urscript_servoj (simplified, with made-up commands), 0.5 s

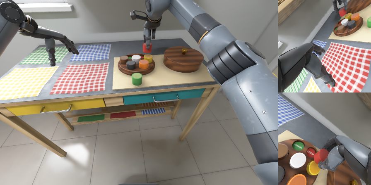R joints 93 28 -49 36 -122 77 -157, 762 -47 896, -2 -1 -100, 100 2 -2, 42, tips 17 17 123, 26 76 125, 6 76 124, -14 42 56. L joints 44 69 -9 103 80 -88 8, 601 331 906, 0 0 -100, -91 42 0, 96, tips 17 13 122, 29 -106 123, 6 -107 125, -18 -107 121. Torso joints 393. Base. Head 0 45. Camera 132 0 1150, 71 0 -71, 0 -100 0
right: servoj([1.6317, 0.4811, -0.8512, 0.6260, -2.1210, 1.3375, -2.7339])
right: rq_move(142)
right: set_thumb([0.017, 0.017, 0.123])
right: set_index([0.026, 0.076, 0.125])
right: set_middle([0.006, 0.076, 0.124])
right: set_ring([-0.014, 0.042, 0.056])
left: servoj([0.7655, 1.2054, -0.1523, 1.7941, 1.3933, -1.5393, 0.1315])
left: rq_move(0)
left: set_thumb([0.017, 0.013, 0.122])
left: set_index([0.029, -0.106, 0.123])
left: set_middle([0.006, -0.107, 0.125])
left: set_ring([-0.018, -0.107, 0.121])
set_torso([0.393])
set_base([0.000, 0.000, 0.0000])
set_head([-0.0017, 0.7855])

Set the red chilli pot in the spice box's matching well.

right: servoj([1.6953, 0.2851, -0.8155, 0.2736, -2.0975, 1.1740, -2.9538])
right: rq_move(181)
right: set_thumb([0.018, 0.032, 0.121])
right: set_index([0.025, 0.067, 0.123])
right: set_middle([0.006, 0.068, 0.122])
right: set_ring([-0.013, 0.042, 0.056])
left: servoj([0.7639, 1.2059, -0.1503, 1.7945, 1.3947, -1.5390, 0.1313])
set_head([-0.0004, 0.7853])
